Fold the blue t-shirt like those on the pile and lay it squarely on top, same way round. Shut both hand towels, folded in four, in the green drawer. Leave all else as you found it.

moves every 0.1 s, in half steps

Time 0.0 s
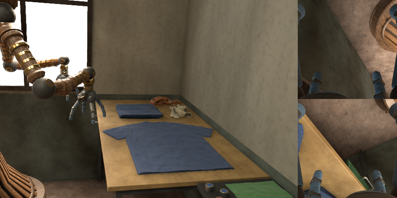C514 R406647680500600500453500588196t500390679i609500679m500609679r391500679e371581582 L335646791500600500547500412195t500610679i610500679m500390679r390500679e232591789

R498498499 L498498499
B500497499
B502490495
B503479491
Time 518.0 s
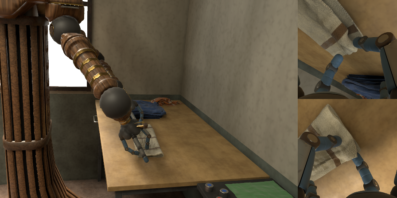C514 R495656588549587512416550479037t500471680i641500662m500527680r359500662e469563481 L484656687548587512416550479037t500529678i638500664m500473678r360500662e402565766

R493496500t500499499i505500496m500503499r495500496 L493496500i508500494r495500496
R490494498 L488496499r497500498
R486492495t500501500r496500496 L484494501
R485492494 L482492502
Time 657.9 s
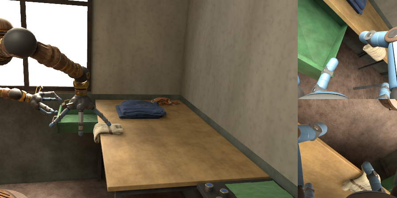C514 R415632591500600500477500597112t500434679i644500659m500566679r354500658e381520502 L343646721594528520528404506070t500546679i646500657m500456679r356500660e176620733

L523502453501500496500t500514500m500485500
L526502452m500490500
L527502451500500497500
L528502449501500496500e536538466
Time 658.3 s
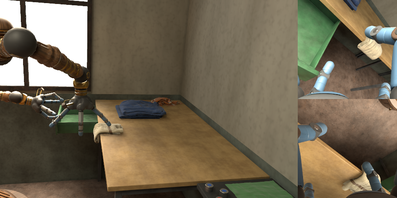C514 R415632591500600500477500597112t500434679i644500659m500566679r354500658e381520502 L349647711594526520526404505098t500559679i646500657m500441679r356500660e183628728

L529502452e535540461
L530504450500500497500
L528504449501500496500
L528504449501500496500
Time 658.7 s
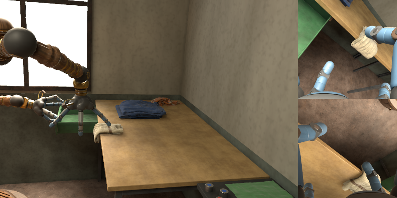C514 R415632591500600500477500597112t500434679i644500659m500566679r354500658e381520502 L357648698595523521522403505099t500559679i646500657m500440679r356500660e191636720

L530506450501500496500e547520489
L529506452e552514499
L529506452500500497500e554512506
L529508452500500497500e560508512
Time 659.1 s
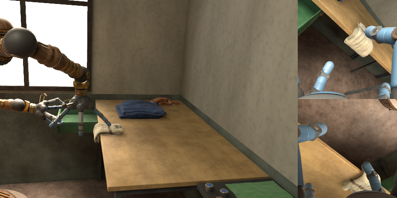C514 R415632591500600500477500597112t500434679i644500659m500566679r354500658e382520502 L364649688596521521520402505099t500559679i646500657m500440679r356500660e202640719

L530510453e554512499
L533514457
L533516460501500498500e544518475
L533518460e547514482
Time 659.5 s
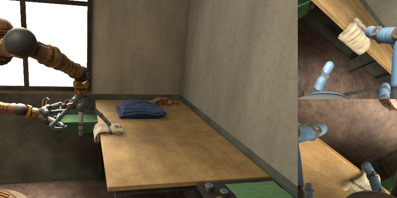C514 R415632591500600500477500597112t500434679i644500659m500566679r354500658e381519502 L371652679596520521520402504099t500559679i646500657m500440679r356500660e213643716

L534522465500500497500
L535526468
L535524468
L532524469501502498500
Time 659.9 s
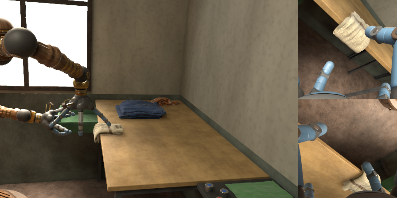C514 R415632591500600500477500597112t500434679i644500659m500566679r354500658e381519502 L380658672596519521518402504099t500559679i646500657m500440679r356500660e221647708

L531524473
L530526475e519516448
L529524476
L526522477500500497500
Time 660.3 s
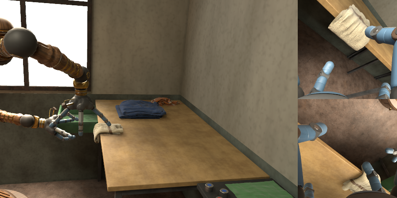C514 R415632591500600500477500597112t500434679i644500659m500566679r354500658e381519502 L388664665596518521517402504099t500559679i646500657m500440679r356500660e225650697

L522520479
L512512486
hold
L497498500
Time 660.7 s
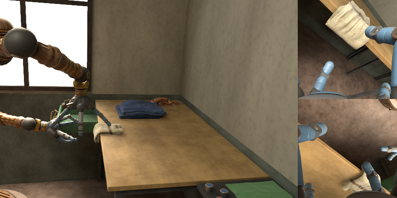C514 R415632591500600500477500597112t500434679i644500659m500566679r354500658e382519502 L391667663596517521517401504099t500559679i646500657m500440679r356500660e228651692

hold
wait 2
L500498500
hold
hold
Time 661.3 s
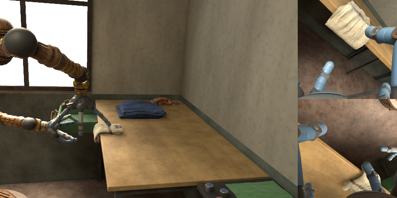C514 R415632591500600500477500597112t500434679i644500659m500566679r354500658e381519502 L391667663596517521517401504099t500559679i646500657m500440679r356500660e228651691

hold
L507498500
L516500501
L522502500
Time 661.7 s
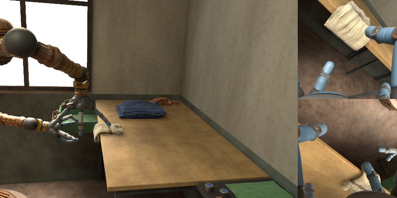C514 R415632591500600500477500597112t500434679i644500659m500566679r354500658e381519502 L393667663596517521517401504099t500559679i646500657m500440679r356500660e229652689

L522502500
L523500502
L524500500
L526502501
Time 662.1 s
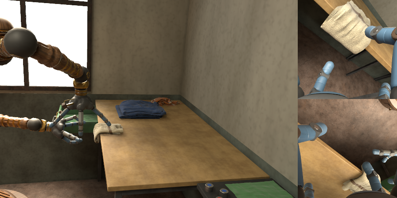C514 R415632591500600500477500597112t500434679i644500659m500566679r354500658e382519502 L400668664596517521517402504099t500559679i646500657m500440679r356500660e231653681

L527502504
L528500505
L529500503
L529500503
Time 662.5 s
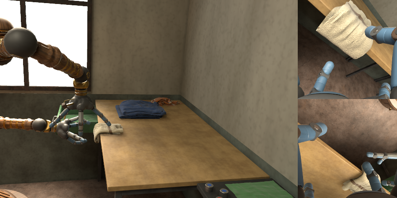C514 R415632591500600500477500597112t500434679i644500659m500566679r354500658e382519502 L406668664596517521517401504099t500559679i646500657m500440679r356500660e235653668

L528502505500500500500
L527500507
L528498505e530492453
L527500507
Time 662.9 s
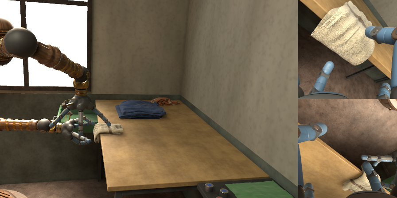C514 R415632591500600500477500597112t500434679i644500659m500566679r354500658e382519502 L414669666596517521517402504099t500559679i646500657m500440679r356500660e241652656

L528498509
L527498507
L525498506
L523500506
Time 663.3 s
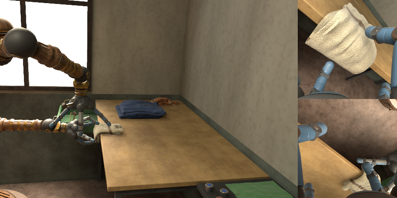C514 R415632591500600500477500597112t500434679i644500659m500566679r354500658e382519502 L420669668596517521517402504099t500559679i646500657m500440679r356500660e247650649

L520500507
L520498507
L518496505
L509492504
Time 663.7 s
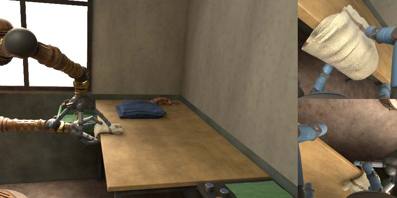C514 R415632591500600500477500597112t500434679i644500659m500566679r354500658e382519502 L425669669596517521517402504099t500559679i646500657m500440679r356500660e253648647

L500488500
L497486500
L497484500
L497484500
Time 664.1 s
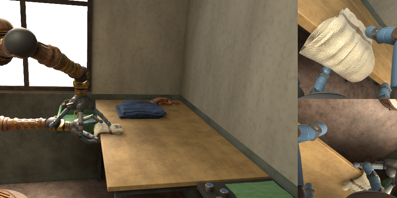C514 R415632591500600500477500597112t500434679i644500659m500566679r354500658e381519502 L425666669596517521517402504099t500559679i646500657m500440679r356500660e253648648

L498482499
L498480499
L497480500
L494482501
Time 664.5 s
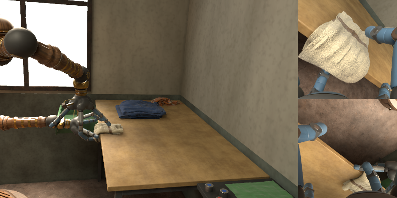C514 R415632591500600500477500597112t500434679i644500659m500566679r354500658e382519502 L425662669596518521517402504100t500559679i646500657m500440679r356500660e253648649

L491482499
L491482496
L491482496
L491482499m500501500
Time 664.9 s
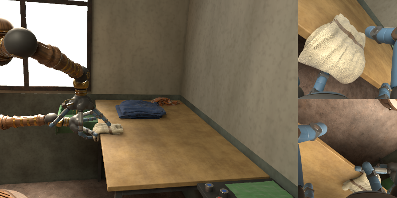C514 R415632591500600500477500597112t500434679i644500659m500566679r354500658e381519502 L423659668596517520517402504100t500559679i646500657m500439679r356500660e251649650

L491482499
L491486499
L490486498
L490486498
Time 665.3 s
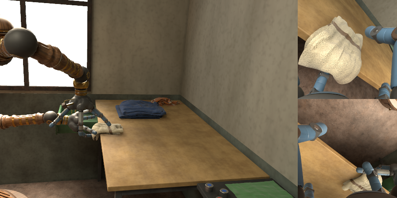C514 R415632591500600500477500597112t500434679i644500659m500566679r354500658e382519502 L422656668596517520517402504100t500559679i646500657m500440679r356500660e250649651

L491488499
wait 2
L497498500
hold
Lt500498500m500503500r498500498
L497500500t500495500m500505500
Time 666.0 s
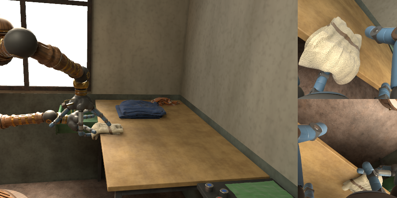C514 R415632591500600500477500597112t500434679i644500659m500566679r354500658e382519502 L421655668596517520517402504099t500559679i646500657m500440679r357500660e249650652

L496502499m500505500
Lt500495500m500505500r497500497
L496500499t500495500m500505500
L497502500m500505500
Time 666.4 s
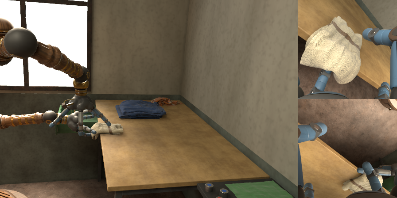C514 R415632591500600500477500597112t500434679i644500659m500566679r354500658e382519502 L421656668596517521517402504087t500553679i646500657m500446679r358500661e249650652

L498504499t500496500m500505500
L497502498t500496500m500505500
L496500499t500496500m500505500
L496502499t500496500m500505500
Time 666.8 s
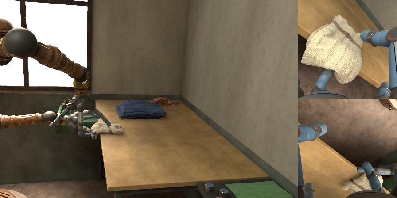C514 R415632591500600500477500597112t500434679i644500659m500566679r354500658e382519502 L421657668596517520517402504077t500548679i646500657m500451679r358500661e248650652

L496502499t500496500m500505500
L496502499t500496500m500505500
L496502499t500496500m500506500
L496502499t500496501m500506500
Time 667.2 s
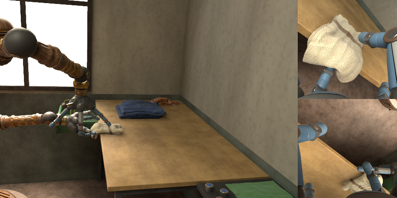C514 R415632591500600500477500597112t500434679i644500659m500566679r354500658e382519502 L420658668596517520517402504067t500543679i646500657m500456679r358500661e248650652

L497502500t500496500m500506499
L497502500t500495500m500506499
L496502499t500494500m500506500
L496502499
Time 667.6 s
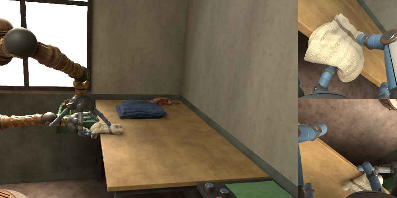C514 R415632591500600500477500597112t500434679i644500659m500566679r354500658e382519502 L420658668596517520517402504055t500537679i646500657m500462679r358500661e248650652

L497502500t500495500m500505500
L498502499t500495500m500506500
L497502498t500495500m500506500
L496502499t500495500m500506500
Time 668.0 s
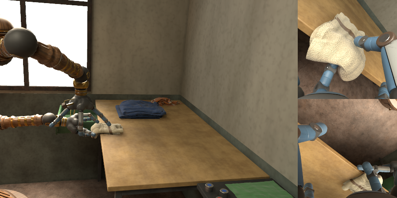C514 R415632591500600500477500597112t500434679i644500659m500566679r354500658e382519502 L420659668596517521517402504043t500531679i646500657m500468679r358500661e248650652

L496502499t500495500m500506500
L496502499t500495500m500506500
L497502498t500495500m500507499
L497502498t500495500m500507499
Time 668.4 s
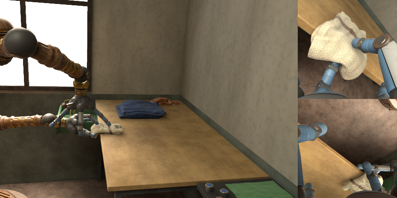C514 R415632591500600500477500597112t500434679i644500659m500566679r354500658e382519502 L420660668596517521517402504031t500525679i646500657m500474680r358500661e247650652

L496502499t500495500m500507499
Lt500494500m500506500
L497500500t500494499m500507499
L497502500t500493499m500508499
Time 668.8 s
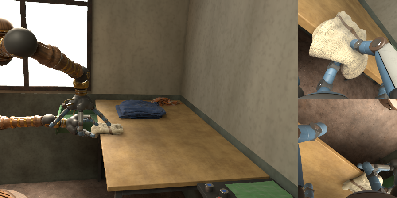C514 R415632591500600500477500597112t500434679i644500659m500566679r354500658e382519502 L419661667596517520517402504023t500521680i646500657m500478681r358500661e247650652

L496502499t500492499m500506498
Lt500494497i499500501m500509496
Lt500489494i496500504m500517491r499500499
Lt500485491i493500506m501524487r503500503
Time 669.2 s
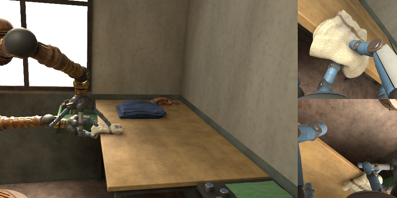C514 R415632591500600500477500597112t500434679i644500659m500566679r354500658e382519502 L419662667596517520517402504020t500518680i646500658m499478681r358500661e247650652

Lt500484492i491500507m501525487r507500505
Li490500508m502520489r508500506
Li493500505r508500506
Li496500502r508500505
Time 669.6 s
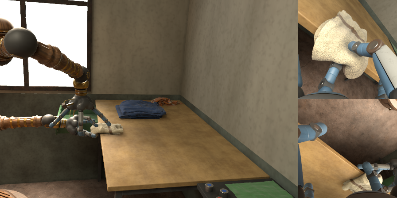C514 R415632591500600500477500597112t500434679i644500659m500566679r354500658e382519502 L419662667596517520517402504012t500515679i632500669m498484679r366500668e247650652

Li498500501r507500504
Li496500503r503500502
Li493500504r506500503
L496498499i495500503r506500503
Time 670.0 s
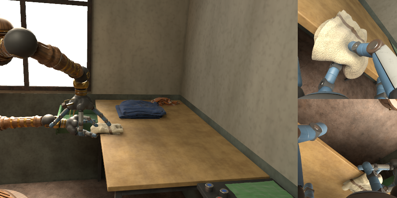C514 R415632591500600500477500597112t500434679i644500659m500566679r354500658e382519502 L419662667596517520517402504011t500515679i628500672m498484679r373500672e247650652

L482498495502500501500i499500500r504500502
L465496490i498500501r504500502
L458494487r505500502
L458494490i496500502r504500502
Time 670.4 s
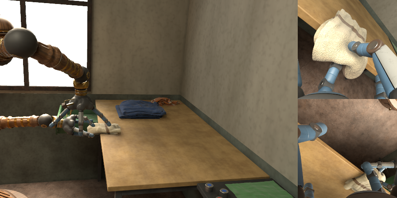C514 R415632591500600500477500597112t500434679i644500659m500566679r354500658e382519502 L413661666596518520518402503011t500515679i624500674m498484679r380500675e241652658

L460492491r504500501
L458490490i498500501r503500501
L457488492i497500501
L457488495
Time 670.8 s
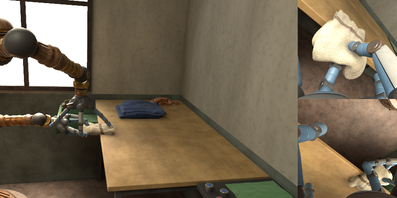C514 R415632591500600500477500597112t500434679i644500659m500566679r354500658e382519502 L406660664596518521518402503011t500515679i621500675m498484679r384500677e234653669

L459488496
L461486497i497500501
L463484501
L463482504
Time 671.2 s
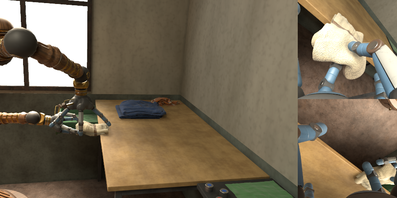C514 R415632591500600500477500597112t500434679i644500659m500566679r354500658e381519502 L396657663596518521518402503012t500515679i617500677m498484679r384500677e230653682

L463478504499500502500
L461472504500500503500
L461468504500500503500
L462464510499500504500
